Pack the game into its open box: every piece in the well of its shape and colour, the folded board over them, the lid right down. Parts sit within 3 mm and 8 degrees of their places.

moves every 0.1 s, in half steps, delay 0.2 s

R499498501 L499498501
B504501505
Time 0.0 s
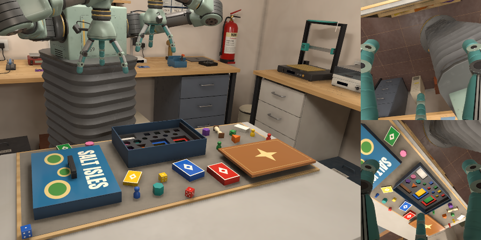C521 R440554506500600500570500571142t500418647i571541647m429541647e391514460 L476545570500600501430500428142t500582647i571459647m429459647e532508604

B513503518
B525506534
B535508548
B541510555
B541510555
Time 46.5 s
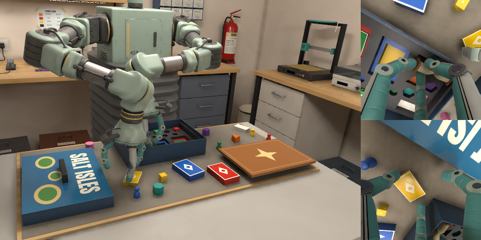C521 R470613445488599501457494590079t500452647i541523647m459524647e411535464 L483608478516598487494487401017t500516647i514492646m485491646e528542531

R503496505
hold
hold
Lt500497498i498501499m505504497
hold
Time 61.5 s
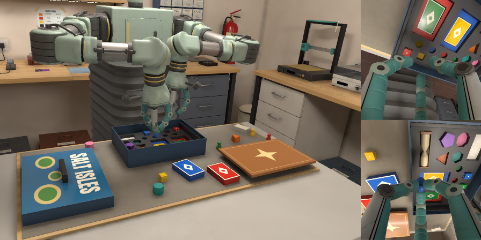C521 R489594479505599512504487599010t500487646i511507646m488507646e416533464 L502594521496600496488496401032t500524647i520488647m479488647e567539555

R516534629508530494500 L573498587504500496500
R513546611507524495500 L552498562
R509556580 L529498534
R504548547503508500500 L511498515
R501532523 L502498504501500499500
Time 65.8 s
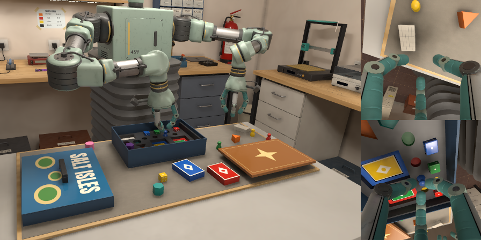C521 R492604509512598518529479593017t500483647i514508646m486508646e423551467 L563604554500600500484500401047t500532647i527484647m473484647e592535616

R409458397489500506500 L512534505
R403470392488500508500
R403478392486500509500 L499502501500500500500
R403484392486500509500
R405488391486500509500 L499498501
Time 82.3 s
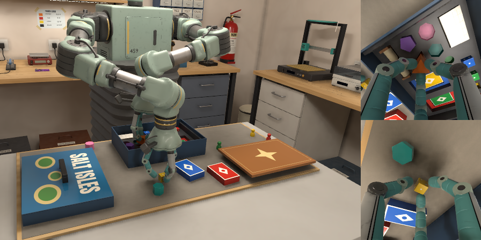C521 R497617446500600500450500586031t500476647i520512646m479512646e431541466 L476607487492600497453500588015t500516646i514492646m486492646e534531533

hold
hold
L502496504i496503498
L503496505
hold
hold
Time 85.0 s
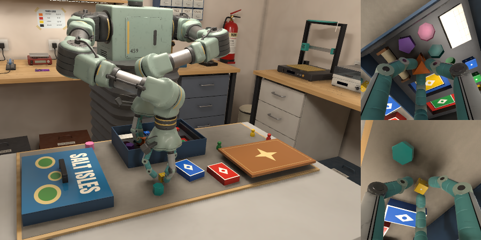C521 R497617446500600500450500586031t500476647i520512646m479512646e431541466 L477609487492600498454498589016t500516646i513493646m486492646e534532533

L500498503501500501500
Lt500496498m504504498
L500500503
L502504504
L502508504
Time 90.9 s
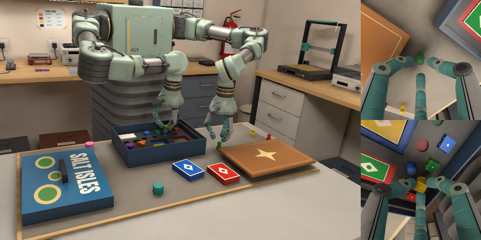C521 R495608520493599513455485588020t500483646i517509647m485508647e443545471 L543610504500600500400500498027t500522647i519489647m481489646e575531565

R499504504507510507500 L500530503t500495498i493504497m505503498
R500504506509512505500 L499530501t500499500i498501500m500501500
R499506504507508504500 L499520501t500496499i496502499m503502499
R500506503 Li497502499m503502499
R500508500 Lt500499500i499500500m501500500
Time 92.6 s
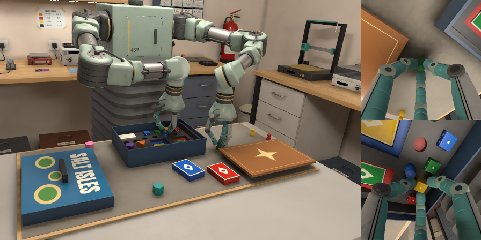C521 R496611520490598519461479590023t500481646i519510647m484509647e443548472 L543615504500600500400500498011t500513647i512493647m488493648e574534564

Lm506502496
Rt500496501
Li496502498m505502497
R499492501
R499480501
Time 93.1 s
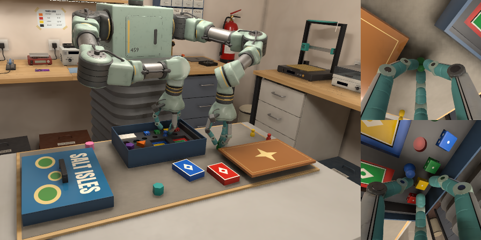C521 R496611520490598519461479590032t500476646i521512647m479511647e443548472 L543615504500600500400500498010t500513646i511494646m489494646e574534564

R494462495
R482444484t500501500
R464436462497500500500 L496482502500502500500
R440436438494500497500t500502500 L490458502500504500500
R422444416493500496500 L476430500503510500500
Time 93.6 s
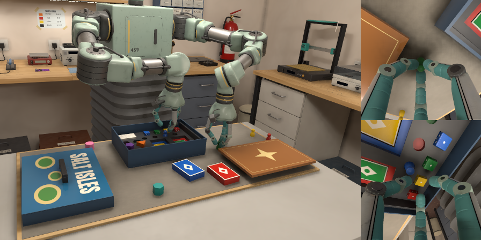C521 R495606519490598519461479590034t500474647i521512647m479511647e442545471 L543615504500600500400500498010t500513646i512494646m489493646e574535564

R408456404491500495500 L455410500506520500500
R402468399490500496500 L428408497508530500500
R401478398488500495500 L404420497508536500500
R402482396488500495500 L388440496511540499500
R402486396488500495500 L381458498511544499500
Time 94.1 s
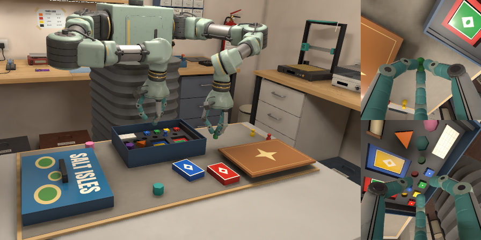C521 R481596503492599514461484591032t500476647i521512647m479512647e422535464 L538603504500600502400500508010t500513646i512494646m489493646e573526561

R402488396488500495500 L381474498513544498500
R401492398488500495500 L381484498510544498500
R402494396488500495500 L382492497511544497500
R404496398488500495500 L381498498511544497500
R411496407490500496500 L378504498511544497500
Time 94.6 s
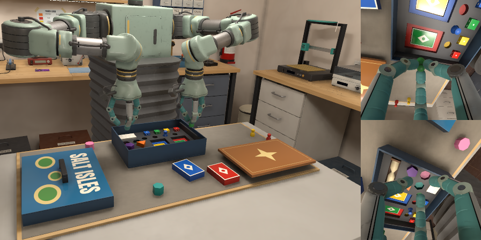C521 R461594481496600506460493592032t500476647i521512647m479512647e394529465 L515594503503600509407499536010t500513646i512494646m489493646e559518548

R425496422491500498500 L374512497508544497500
R447498445 L374524497508542497500
R470498470 L381538498507538495500e379536446
R488496489 L401550500505530497500e397544459
L431558502503520497500e425548473
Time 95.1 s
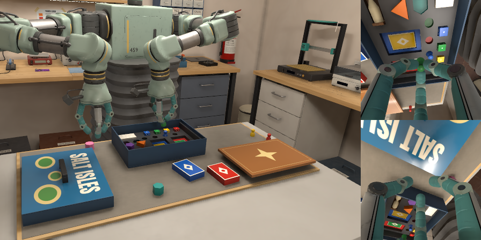C521 R444594463499600501460499592032t500476647i521512647m479512647e375527471 L490596502509598515422498563010t500513646i512494646m489493646e538518535

L460550502
L482530502t500496498m504503498
hold
hold
R500498503
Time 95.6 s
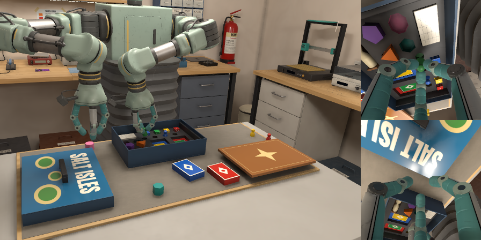C521 R442594461499600500460500592032t500476647i521512647m479512647e374527472 L476606501514598516432498573010t500513646i512494646m489493646e523525529

hold
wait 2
R502496504 L502498504
L503498505
hold
hold
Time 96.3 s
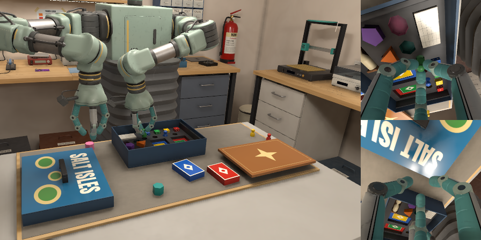C521 R442594461499600500460500592032t500476647i521512647m479512647e374527472 L475607501513598516432498573010t500513646i511493646m489494646e523526529

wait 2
L503500503500500503500
L504504504500500506500i497503499m505502498
L504508504
L502508504
L500506503
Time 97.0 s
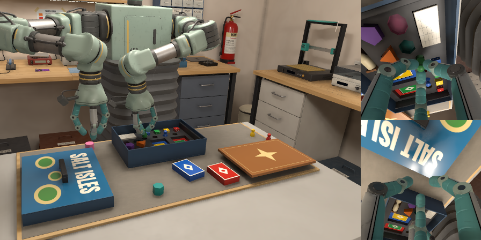C521 R443594461499600500460500592032t500476647i521512647m479512647e374527472 L476607501512598516432497573010t500513646i512493646m489493646e524526529

L499504501
L499508501
L499510501i495503497m504503498
L500508503
hold
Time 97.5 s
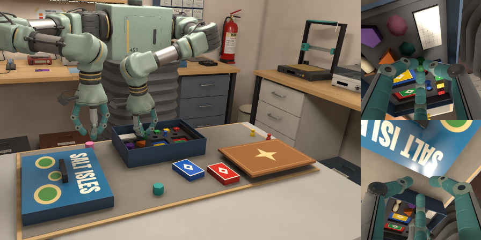C521 R443594461499600500460500592032t500476647i521512647m479512647e374527472 L476609501511598516432496573010t500513646i512494647m489493646e525528529

hold
hold
L500498503t500497499i497501499m503502499
Lt500499500i499500500m501501500
Lt500501500i501500500m499500500
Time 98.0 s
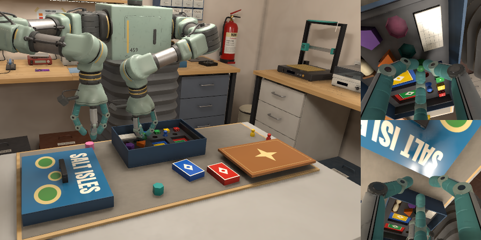C521 R443594461499600500460500592032t500476647i521512647m479512647e374527472 L476610501511598516432496573010t500513646i512494646m489493646e524529529

Lt500502500i502499500m498499500
Lt500504499i503499499m497498499
Lt500503500
Li502499500m497498500
Lt500501501i501499501
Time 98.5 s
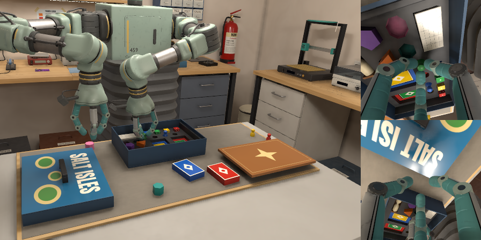C521 R443594461499600500460500592032t500476647i521512647m479512647e374527472 L476610501511598516432496573015t500516646i514493646m487492646e524529529

L502496504i501499501
L502484504t500501500m499500500
L503470505i500499500
L516450509
L533438517499496501500
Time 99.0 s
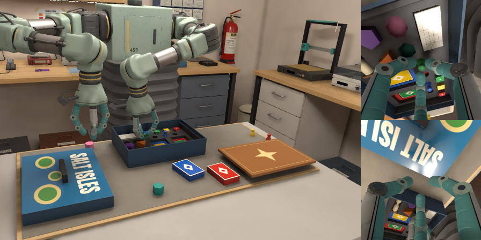C521 R443594461499600500460500592032t500476647i521512647m479512647e374527472 L476609501511598516432496573020t500518646i516492647m484490646e525528529

L567436530496492502500
L596442543495486503500
L619454553493482505500e629472562
L628464558493480505500e634482575
L632476559490478505500
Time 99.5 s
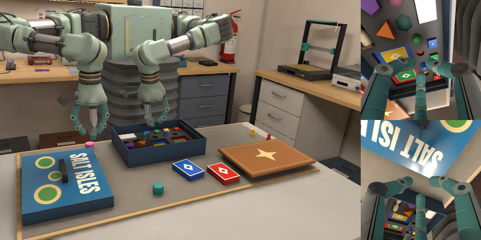C521 R442594461499600500460500592032t500476647i521512647m479512647e374527472 L487598506509599514429497570020t500518646i516491647m484491646e535520533

R500498503 L632482559490476505500
L632488559490476505500
L632490559490476505500
L631494561489476503500
L632496559489476503500
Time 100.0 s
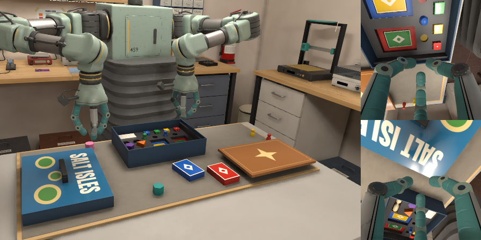C521 R443594461499600500460500592032t500476647i521512647m479512647e374527472 L513594517503600509418498558021t500518646i516491647m484491646e563517551

L631498561490478502500
L628500558490480502500
L612500552493484502500
L590500540494488500500
L557498527
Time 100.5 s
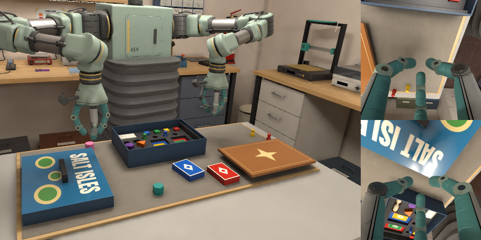C521 R443594461499600500460500592032t500476647i521512647m479512647e374527472 L540594528500600502410499544021t500518646i516491647m484491646e582517577

hold
hold
hold
hold
hold
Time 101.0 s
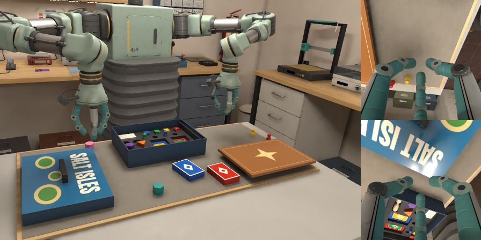C521 R443594461499600500460500592032t500476647i521512647m479512647e374527472 L549594532500600500409500541021t500518646i516491647m484491646e587517589

R529496504500506500500t500492500i506504500m493504500e529512486
R558496504500512500500t500484500i513508500m486509500e560512475
R594498503500522500500t500479500i518510500m482511500
R615498504500532500500
R628502504500538500500
R632506505500542500500
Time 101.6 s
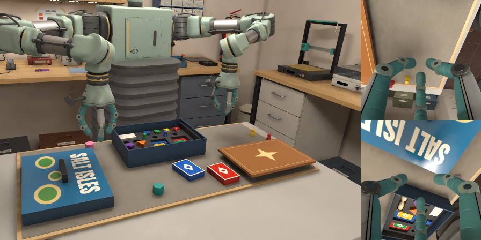C521 R450594461499600500465500594058t500462647i532518647m468518647e381528469 L549594532500600500409500541021t500518646i516491647m484491646e587518589

R632508505499544499500
R631510504499546499500
R629514506499548499500
R628518504499548499500
R628522504499546499500
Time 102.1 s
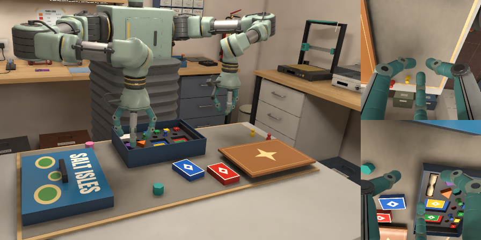C521 R476595461499600500494500600076t500454647i540523647m460523647e406531464 L549594532500600500409500541021t500518646i516491647m484491646e587517589

R628530504499544499500
R622544505499540499500
R612556504499534499500
R584562502499524499500
R553560504499514499500
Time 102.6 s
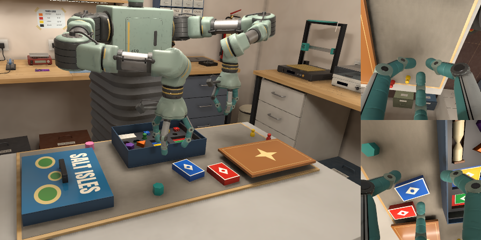C521 R502601462499600500526500597076t500454647i540523647m460523647e432537466 L549594532500600500409500541021t500518646i516491647m484491646e587517589

R524542503
hold
hold
hold
L499498501
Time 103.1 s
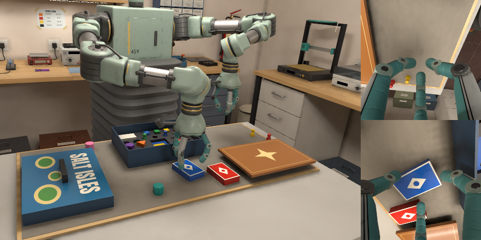C521 R514612462499600500536500593076t500454647i540523647m460523647e445544471 L549594532500600500409500541021t500518646i516491647m484491646e587517589

hold
hold
R497498500
R494498500
hold
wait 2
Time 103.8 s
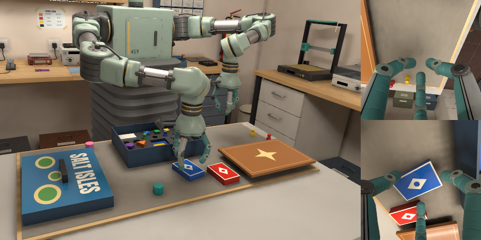C521 R514612462499600500536500593076t500454647i540523647m460523647e445544471 L549594532500600500409500541021t500518646i516491647m484491646e587518589

hold
R497506500
R497516500500502500500
R496524502
R497526503
hold
R499508501
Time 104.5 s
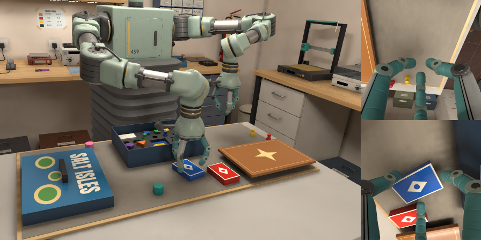C521 R514614462499600500537500593076t500454647i540523647m460523647e444546471 L549594532500600500409500541021t500518646i516491647m484491646e587518589

hold
hold
hold
Rt500505500i496498500m504498500 L523498502500496500500i499501500
Ri495498500m505497500 L551500500500490500500i500501500m501501500
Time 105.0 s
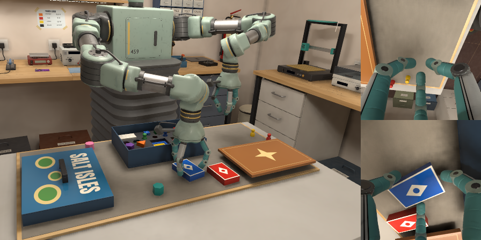C521 R514617462499600500537500593076t500454647i540523647m460523647e445547472 L549594532500600500409500541021t500518646i516491647m484491646e587518589

Rt500505500i495498500 L585500501500480500500
Rt500505500i495497500m505497500 L605502500500474500500
Rt500503499i496498499m504498499 L616506499500468500500i500499500
Rt500505498i494497498m506497498 L620510498500464500500
L620518498500464500500
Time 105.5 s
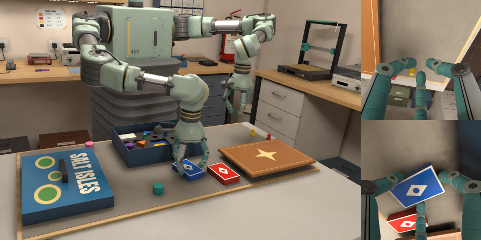C521 R514617462499600500537500593067t500459647i536521647m464521647e445547472 L563595532500600500405500531019t500518646i515492647m485491646e588518594

Rt500504499i495497499 L617526498499464499500
L609540498499466499500
R496492502 L598552499499470499500
R496466502 L571558499500478497500
R496434502 L543556500501486499500
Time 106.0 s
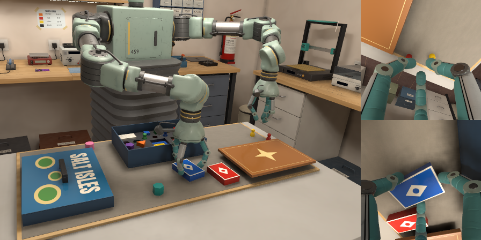C521 R514617462499600500537500593065t500459646i535520646m465521646e445547472 L587601531499600500400499507020t500518646i515491647m485491646e590522600

R496400504 L518538500
R491384510500502500500 L504518501
R475398534501506501500 L499504501499500499500
R455426562503512500500 L496498502
R436458590506518500500
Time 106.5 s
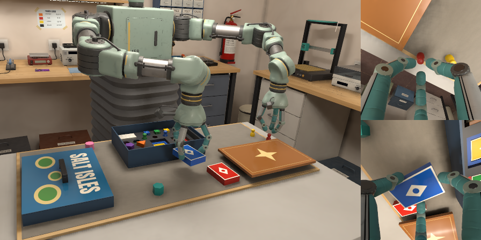C521 R513602462499600500537501593065t500459646i535520646m465521646e443540470 L595610531500600500400500498020t500518646i515491647m485491646e590528598

R424480606507522498500m504496499
R417492616507524498500
R417502616507522498500
R428522602506516500500
R442544580
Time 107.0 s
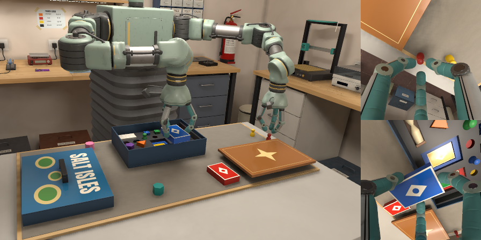C521 R501595481500600503549498587065t500459646i535520646m465520646e432537466 L595610531500600500400500499020t500518646i515491647m485491646e590528598

R463562550
R480568525
R492552509
hold
hold
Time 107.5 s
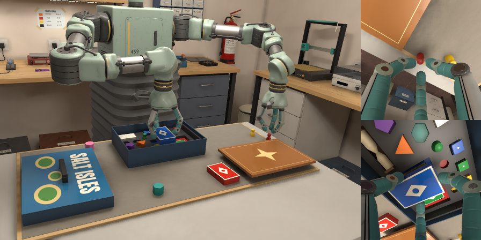C521 R492605494500600505554496584065t500459646i535520646m465520646e426546466 L595610531500600500400500499020t500518646i515491647m485491646e590528598

hold
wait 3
L496496499
hold
hold
hold
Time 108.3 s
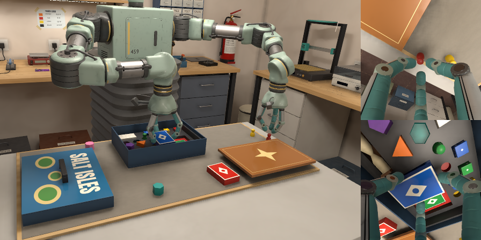C521 R492607494500600505554496584065t500459646i535520646m465520646e425549467 L595610531500600500400500499020t500518646i515491647m485491646e590528598

hold
R499502504 L497508500500498500500
R500508506501496499500 L499520501500496500500
R500512506 L499530501
R499510504 L499530501500496500500
R497506500 L499520501
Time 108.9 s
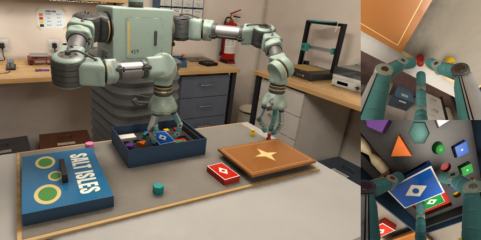C521 R492608494500600505553495585065t500459646i535520646m465520646e426549467 L595612530500600500400500497020t500518646i515491647m485491646e590529598

R496506496
R496508496
R496510499
R497510500
R497506500
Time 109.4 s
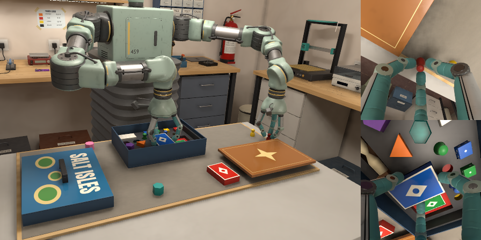C521 R492610494501600506552495585065t500459646i535520647m465520646e425550467 L595615531500600500400500496020t500518646i515491647m485491646e589531597

hold
hold
hold
Rt500503500i497497499m503497500 Lt500496500i496503500m503502500
Rt500501500i499499500m501499500 Lm504502500
Rt500499500i501500500m499500500 Lt500496500i495503500m504502500
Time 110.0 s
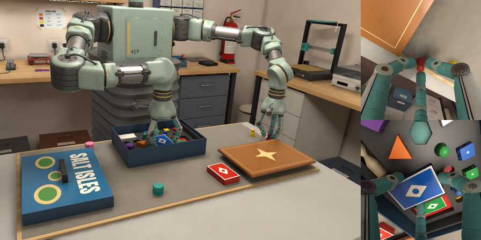C521 R492612494501600506552495585065t500459646i535520647m465520646e425551467 L595615531500600500400500496020t500518646i515491647m485491646e589531597

Rt500498500i502501500m498501500 L497496500t500496500i496503500m504502500
Lt500496500i499500500m501500500
Lt500498499i496502498m504502498
R499496501 L496492502t500497498i493504496m506504496
R499486501i501501500 L489468501
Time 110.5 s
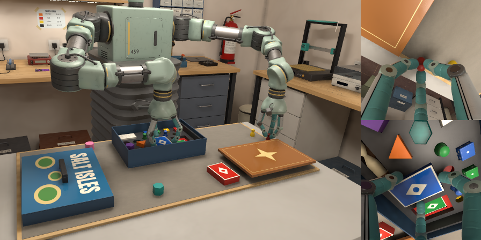C521 R492612494501600505552495585069t500457646i536521647m463521646e425551467 L595615530500600500400500496011t500513647i512493648m488493647e589531597

R494472500 L476438497499502499500m505503497
R480452501499496501500 L446416492497504500500i494503497
R459438498499492501500i501500500 L414410485496508499500
R425438494499478501500 L384420479494510500500
R392448489497466500500 L368436476494512500500
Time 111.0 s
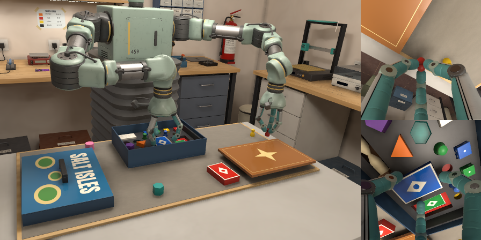C521 R491608494500600505552495585070t500457646i537522647m463521646e425549467 L592608530500600499400500497010t500514646i511494647m489494646e590527598

R372464487497456500500 L358454472493512502500
R366476488497452500500 L355466473492514500500
R369488490497450500500 L353476473492514500500
R372494490497448500500 L351484474490514502500
R372500490497448500500 L351490474490516502500
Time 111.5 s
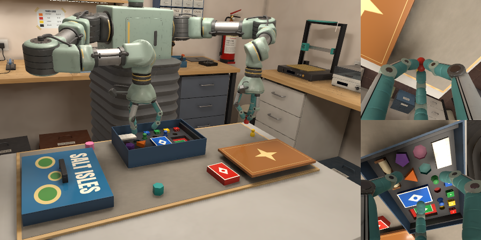C521 R472599492499600503532497595070t500457646i538522647m463521646e407540464 L567596525500600495400500505010t500514646i511494647m489494646e588521593

R372508490497450500500 L351494474490516502500
R369520490497452500500 L353498473490516502500
R372534490497454500500 L353500473490516502500
R396548493497464500500 L353502473492516503500
R429556495497476500500 L353506473492514503500
